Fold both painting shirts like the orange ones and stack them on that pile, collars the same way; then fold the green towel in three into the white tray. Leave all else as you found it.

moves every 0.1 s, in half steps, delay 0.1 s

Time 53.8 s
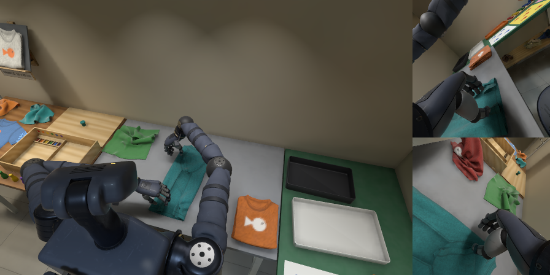C546 R456740446517599496405517525041t515519625i521575625m504575626r487575622l473577609e509682376 L445742377528596496405528511041t515481624i521425625m504425625r487424622l473422610e330691385

L498494501501498502500
L500500500
hold
hold
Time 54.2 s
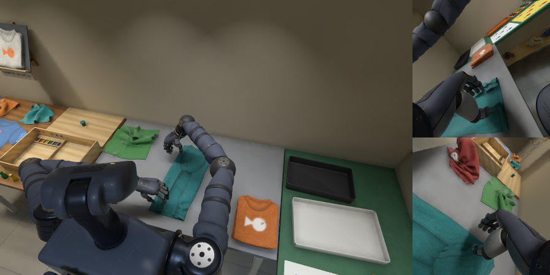C546 R456738446514599496405514527042t515518625i521575625m504575626r487576622l473578609e512681376 L444740378526597498404526509042t515481624i521425625m504424625r487424622l473422610e329690384

R501490497e502492499 L502490499e501488502
R501474497e502476499 L500474500e501472502
R500460500e500462500 L499460498e500462500
R500456500e500460500 L499456498e500460500
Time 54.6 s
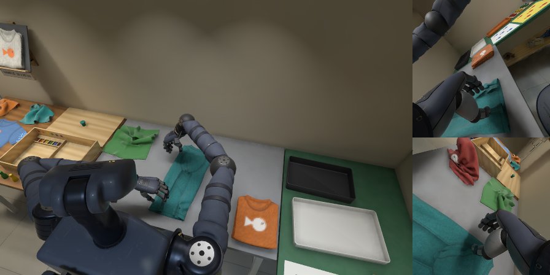C546 R456735446514599496405514527042t515518625i521575625m504575626r487576622l473578609e512679376 L444737378526597497404526509042t515481624i521425625m504424625r487424622l473422610e329687384

R500460500e500462500 L500460500e500462500
R500474500e500470500 L500474500e502470499
R500490500
hold
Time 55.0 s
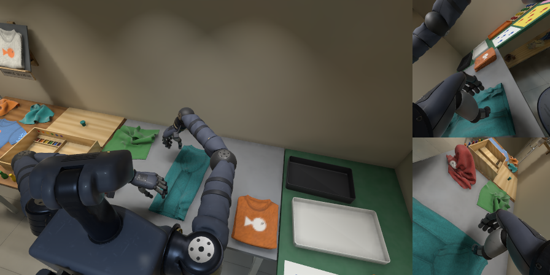C546 R456727446514599496405514527042t515518625i521575625m504575626r487576622l473578609e512670376 L444729378526597498404526509042t515481624i521425625m504424625r487424622l473422610e329679384

L500500500
hold
hold
R516500492501504502500 L498500501498496501500
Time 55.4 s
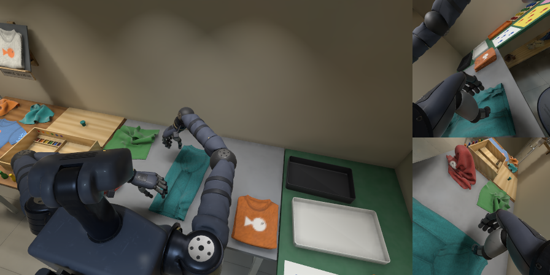C546 R456727446514599496405514527042t515518625i521575625m504575626r487576622l473578609e512670376 L444729378526597497404526509042t515481624i521425625m504424625r487424622l473422610e329679384

R531500486500510504500 L495504503499492503500
R541502483501512506500 L495506503499490503500
R542502478501514506500 L495506503497490504500
R542502473501516506500 L493506504497488504500
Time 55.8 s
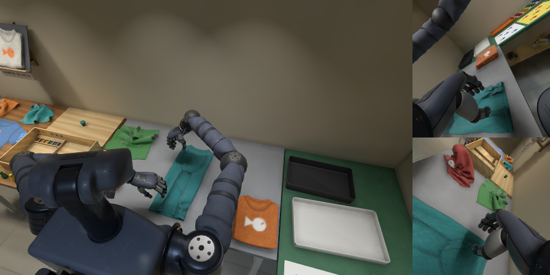C546 R462727443510599496406511534042t515518625i521575625m504575626r487576622l473578609e521671373 L442730378525597498403525503042t515481624i521425625m504424625r487424622l473422610e328679383

R543504470499516507500 L491508505497488504500
R544506468499516507500e564502464 L493510504496486505500
R542506464500518509500e564500462 L493510504497486506500
R539506462500520509500e562500458 L492510502497484506500
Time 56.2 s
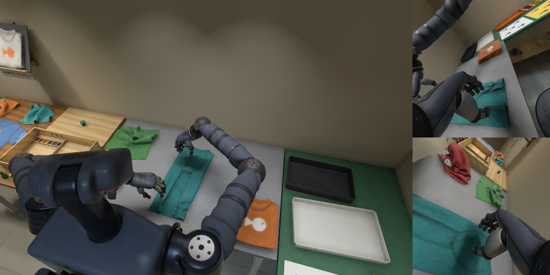C546 R471728436504600495411506545042t515518625i521575625m504575626r487576622l473578609e535672366 L441732379522598497403521492042t515481624i521425625m504424625r487424622l473422610e327680382

R535506459500520509500 L492510502497484506500
R527506456500522509500 L493512504498482505500
R519508454499526507500 L493512504497482504500
R513510443498528505500 L494512501496482505500
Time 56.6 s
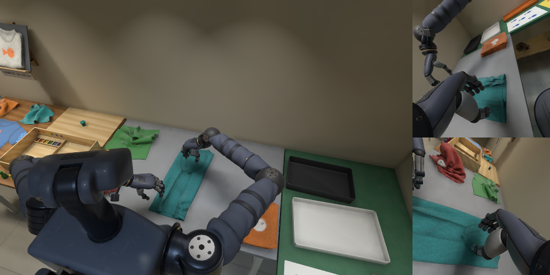C546 R478730427497600496420500560042t515518625i521575625m504575626r487576622l473578609e549672356 L439734380518598498404517479042t515481624i521425625m504424625r487424622l473422610e327682381

R508512435497530504500 L495514503497482506500
R504514426496532505500 L498514501497482506500
R500514419496532505500 L498514501495480507500
R498516415496532505500e530504455 L498514501496480505500
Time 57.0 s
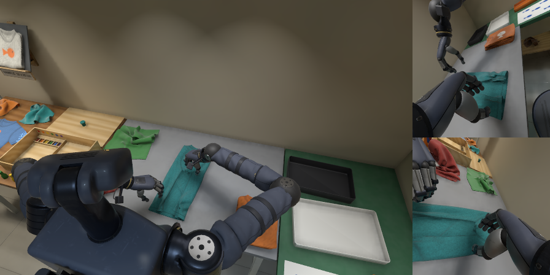C546 R480732412492600495436499577042t515518625i521575625m504575626r487576622l473578609e559671346 L438737380514599496407512465042t515481624i521425625m504424625r487424622l473422610e328686380

R495516417496532505500 L500516500496480500500t500501500r500499500
R491518419496530505500 L499516498496480500500
R488520425496530505500 L499516498496480500500
R486520435496528505500 L501514497496482500500
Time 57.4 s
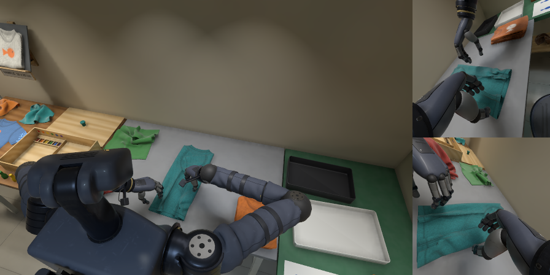C546 R478736393488599495456499590042t515518625i521575625m504575626r487576622l473578609e565675336 L437741380514599494414509451042t515482624i521425625m504424625r487423622l473422610e329690380

R486520444497526504500i500501500m500501500 L501514497496482500500i500499500
R485522449499522503500 L501514497496482500500
R482522453501520502500 L500514496496482500500
R480522458501518502500 L500514496496484500500
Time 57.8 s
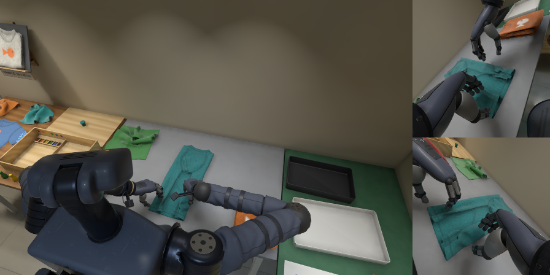C546 R475741381484599497474499596043t515518625i521576625m504576626r487576622l473578609e566684331 L438744380515599493421507439043t515482624i521424625m504424625r487423622l473422610e330695378

R480522463501516502500t500499500e487534500 L501514497496486500500m500499500l500499500
R479522468501514502500 L501514497497486499500
R478520471501512502500 L500514496497486499500
R479520473501512502500 L500512496496488502500
